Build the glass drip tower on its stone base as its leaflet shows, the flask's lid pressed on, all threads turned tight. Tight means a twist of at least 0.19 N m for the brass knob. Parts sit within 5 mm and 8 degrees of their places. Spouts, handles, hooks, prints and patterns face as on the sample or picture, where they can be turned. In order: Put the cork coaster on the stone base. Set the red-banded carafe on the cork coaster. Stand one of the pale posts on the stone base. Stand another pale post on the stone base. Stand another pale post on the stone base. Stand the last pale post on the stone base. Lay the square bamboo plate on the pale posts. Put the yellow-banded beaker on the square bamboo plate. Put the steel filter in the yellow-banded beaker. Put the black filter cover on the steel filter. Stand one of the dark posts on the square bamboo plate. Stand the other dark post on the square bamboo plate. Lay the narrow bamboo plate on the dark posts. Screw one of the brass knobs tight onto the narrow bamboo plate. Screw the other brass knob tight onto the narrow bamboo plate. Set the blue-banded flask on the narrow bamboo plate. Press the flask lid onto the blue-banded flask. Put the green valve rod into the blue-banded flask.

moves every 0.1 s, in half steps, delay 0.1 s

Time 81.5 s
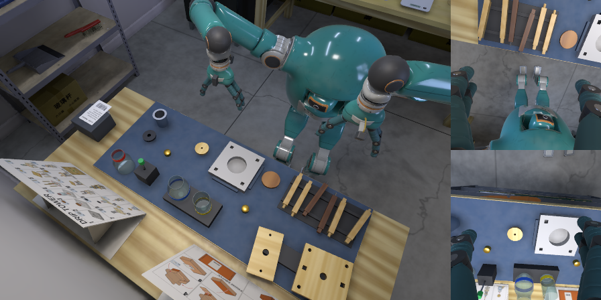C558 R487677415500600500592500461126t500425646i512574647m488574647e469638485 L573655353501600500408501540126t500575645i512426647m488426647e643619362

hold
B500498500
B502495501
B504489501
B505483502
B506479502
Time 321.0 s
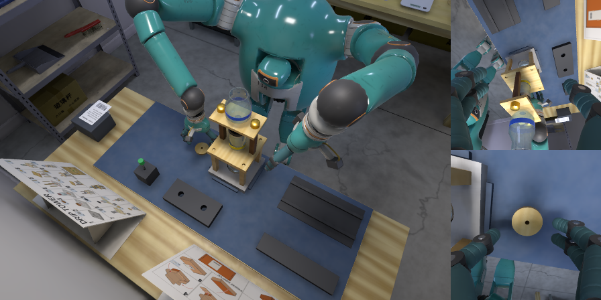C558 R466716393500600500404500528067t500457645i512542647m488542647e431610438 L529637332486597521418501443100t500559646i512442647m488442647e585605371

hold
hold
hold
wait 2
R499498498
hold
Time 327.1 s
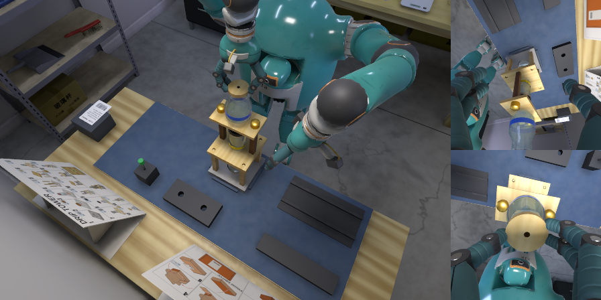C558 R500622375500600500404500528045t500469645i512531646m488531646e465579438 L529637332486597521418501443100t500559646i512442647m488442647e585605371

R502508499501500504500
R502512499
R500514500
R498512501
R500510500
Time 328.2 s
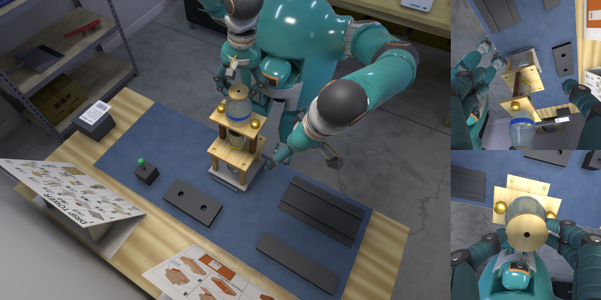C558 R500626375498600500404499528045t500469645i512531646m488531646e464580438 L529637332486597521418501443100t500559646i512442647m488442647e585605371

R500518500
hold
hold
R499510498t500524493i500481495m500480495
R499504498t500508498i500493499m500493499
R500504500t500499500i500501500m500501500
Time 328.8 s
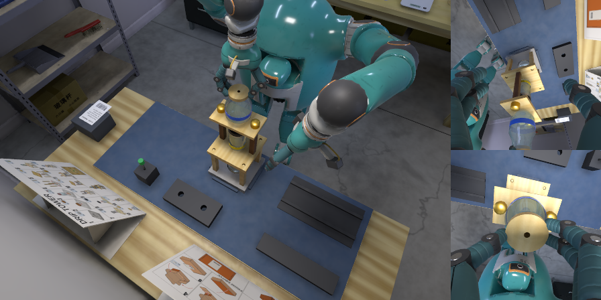C558 R500626375498600500404498529045t500469645i512531646m488531646e464580438 L529637332486597521418501443100t500559646i512442647m488442647e585605371

R498502501t500498500i500502500m500502500
R492492501t500497500i500503500m500503500
R482478502t500497500i500504500m500504500
R461458504498500501500t500493500i500508500m500508500e495488516
R442450504496500501500i500506500m500506500
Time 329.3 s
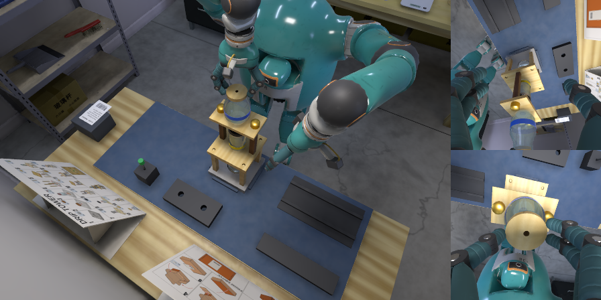C558 R497623375498600500404498528053t500465645i512535646m488535646e463579439 L529637332486597521418501443100t500559646i512442647m488442647e585605371

R426478499
R413518491498500501500t500505501i500495500m500495500
R412548487496500501500t500512501i500488500m500488500
R421562490i500488500
R428570492496500501500t500511500i500488500m500488500e453522517
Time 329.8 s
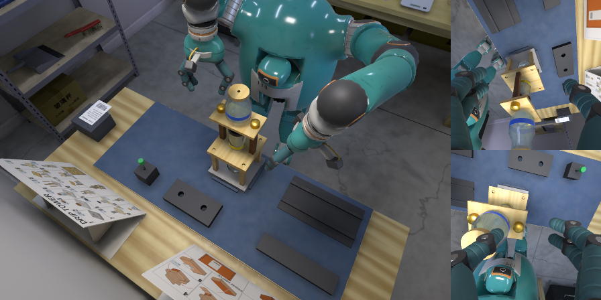C558 R476625373498600497404499528049t500467646i512533647m488533646e450583443 L529637332486597521418501443100t500559646i512442647m488442647e585605371

R430574493494500502500t500504499i500497500m500497500
R432576493t500515496i500489498m500489498
R432576493496500501500t500502500i500499500m500499500
R432576491496500501500t500511497i500491498m500491498
R432576493496500501500t500495502i500501501m500501501
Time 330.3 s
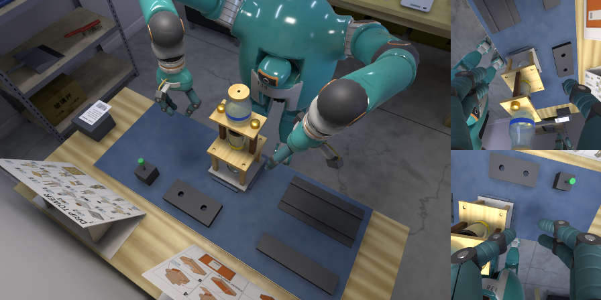C558 R457646371497600493404499529026t500479644i512522646m488523646e438592447 L529637332486597521418501443100t500559646i512442647m488442647e585605371

R434578492496500501500e469530508
R435578494494500502500t500494502
R435576494
R432576493496500501500
R434578490496498501500
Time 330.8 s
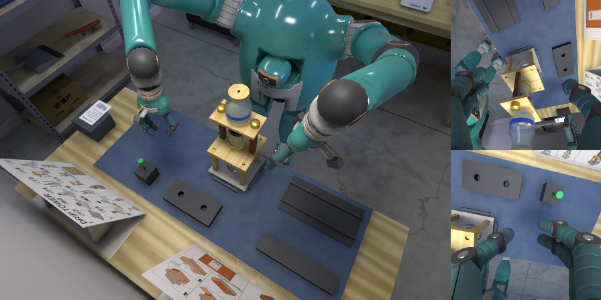C558 R438667369496599490404499529030t500476645i512523647m488523646e430602448 L529637332486597521418501443100t500559646i512442647m488442647e585605371

R434578492496500501500
R435578494494500502500e482536495
R437576493
R448568494496500501500
R458556495
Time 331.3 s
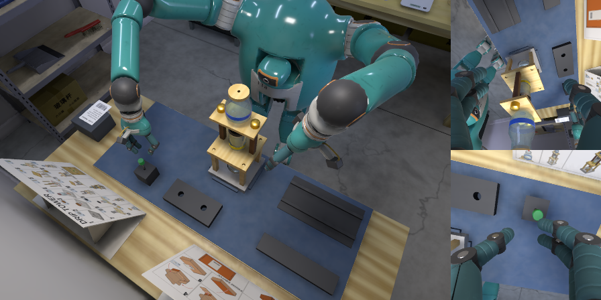C558 R420688367495599486404499529030t500476645i512523647m488523646e425613446 L529637332486597521418501443100t500559646i512442647m488442647e585605371

R475532495
R493510498499500503500
hold
hold
R504514499499500498500
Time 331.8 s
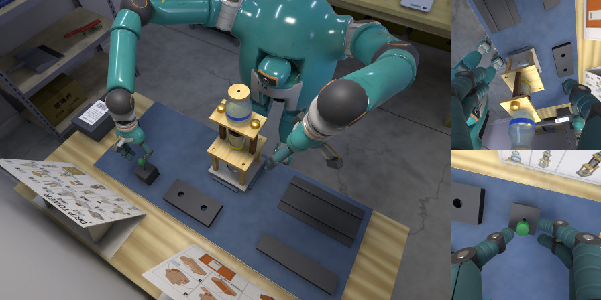C558 R416694366494599485404499529030t500476645i512523647m488523646e424615446 L529637332486597521418500443100t500559646i512442647m488442647e585605371

R510526497
R508528499
R503522501502500499500
R500512500
R500504500
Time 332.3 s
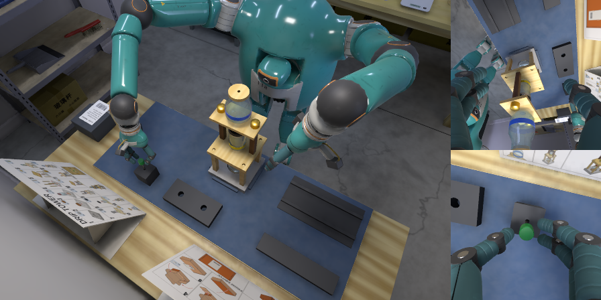C558 R417700366495599486404500529030t500476645i512523647m488523646e424618444 L529637332486597521418501443100t500559646i512442647m488442647e585605371

hold
Rt500504500i500496500m500496500
Rt500505500i500495500m500495500
Rt500505500i500495500
Rt500505500i500495500m500495500
Rt500505500i500495500m500495500
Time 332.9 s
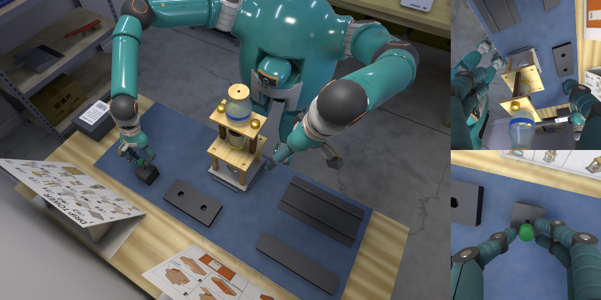C558 R417700366495599486404500529021t500481645i512518647m488519647e424618444 L529637332486597521418501443100t500559646i512442647m488442647e585605371

Rt500505500i500495500m500495500
Rt500505500i500495500m500495500
Rt500501500i500499500m500495500
Rt500501499i500498499m500499499
Rt500506497i500495498m500496498
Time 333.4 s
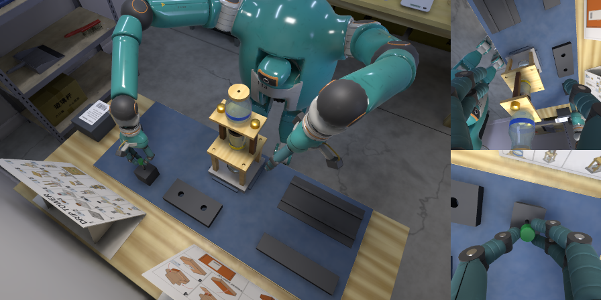C558 R417700366495599486404500529013t500484646i512515647m488514647e424618444 L529637332486597521418501443100t500559646i512442647m488442647e585605371

Rt500512495i500492497m500494497
Rt500510496
R502496499
R504484501
R509466503m500493498e505476509
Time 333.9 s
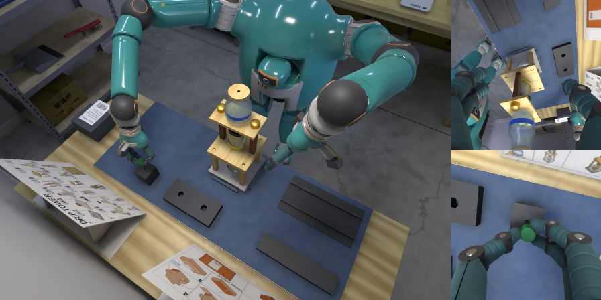C558 R417699366495599486404500529010t500486645i512514647m488513646e424617444 L529637332486597521418501443100t500559646i512442647m488442647e585605371

R519438506i500492497
R527414510t500509496
R531402511t500510496m500493497
R533398510e512454523
R535400510e516454518
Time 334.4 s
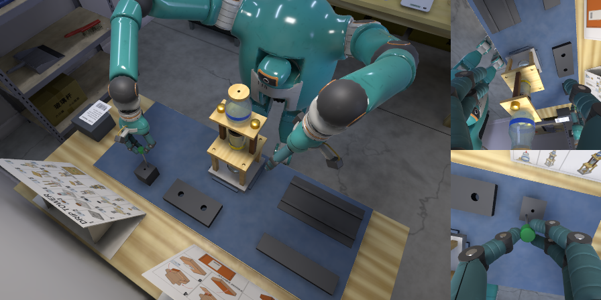C558 R424679368495599485404499529010t500486645i512513646m488513646e426606450 L529637332486597521418501443100t500559646i512442647m488442647e585605371

R539400510m500493497e518456515
R544402511t500511496i500492497m500492497e517460513
R548404512e520464508
R554402512t500512495i500491497e525460511
R557408513m500491497e528460508
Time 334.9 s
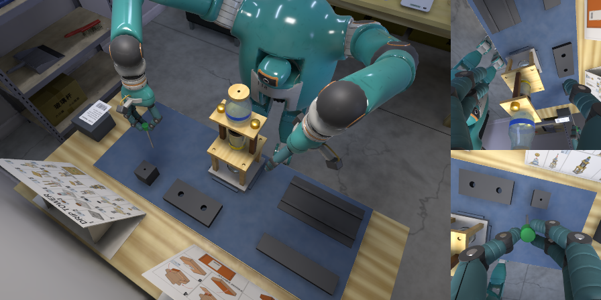C558 R436651371495599485404500528010t500486645i512513646m488513646e432594454 L529636332486597521418501443100t500559646i512442647m488442647e585604371

R561416512e530464501
R564414510501500497500e533464498
R566416510
R566414510
R568418509
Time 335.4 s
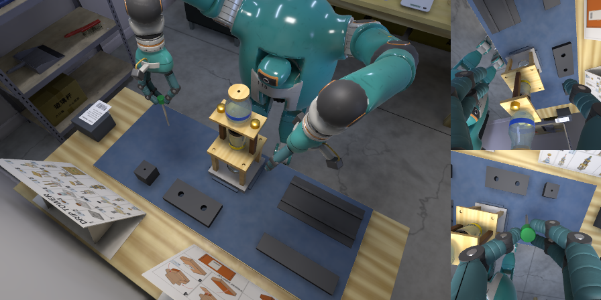C558 R453627375496599486404500528010t500486645i512513646m488513646e441585454 L529637332486597521418501443100t500559646i512442647m488442647e585605371

R572418508
R572420508e556464486
R573420505500502500500e563466486
R577424504e567470480
R582430500e570476477
